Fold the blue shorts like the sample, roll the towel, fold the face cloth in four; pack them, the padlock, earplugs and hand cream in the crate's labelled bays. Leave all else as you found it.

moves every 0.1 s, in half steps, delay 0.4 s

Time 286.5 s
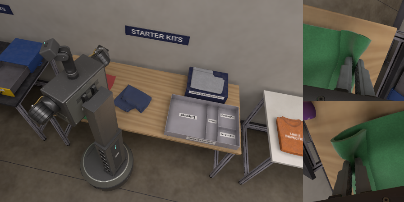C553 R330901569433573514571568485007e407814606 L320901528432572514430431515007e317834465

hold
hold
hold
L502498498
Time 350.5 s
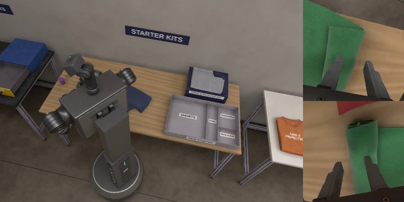C553 R354897564468594507592533481037e439838550 L339898524467594507408466519037e349849448

R492512501494500473500 L481510506492500467500
R492514503494500471500 L490512503493500463500
R492512501494500471500 L504512499493500463500
R494514499496500473500 L531516492493500465500
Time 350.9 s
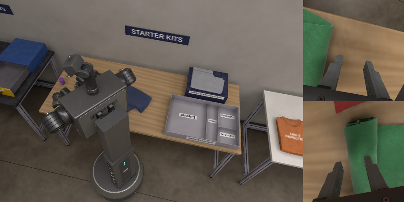C553 R352898563479598505596522480037e431835550 L324898526474596505406473520037e342845451

R496516499495500475500 L554518489492500467500
R498518502495502477500e421434473 L562518486492500469500
R497522504497500479500e430442466 L556524489494500471500e506488519
R498534502498500482500e455474462 L540538491495500477500e481488510
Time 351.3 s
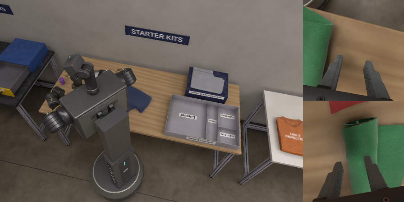C553 R350902563501600500598499480037e410821549 L324901526503600499402503520037e345841460

R500534498498500486500e480500469 L521536493498500486500e476492501
L509522495
R502506500 L502504500500500500500
hold
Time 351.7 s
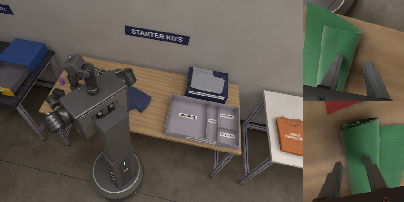C553 R349906564515599497597484480037e397810543 L335907524523597495405523520037e347839464

hold
hold
hold
hold
